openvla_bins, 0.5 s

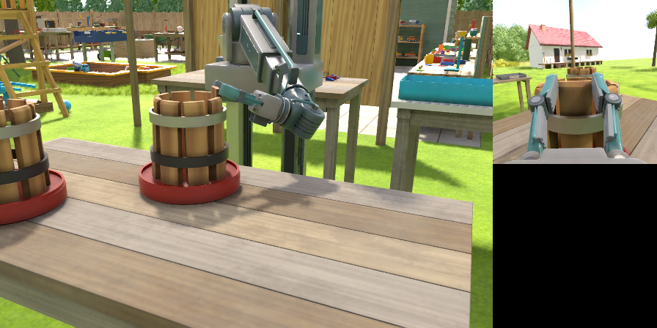R -52 -166 981, -87 -26 -42, -34 -30 89, 43. Base. Camera 372, 0 -95 -32

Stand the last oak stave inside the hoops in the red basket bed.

129 134 130 128 128 129 89 128 128 128
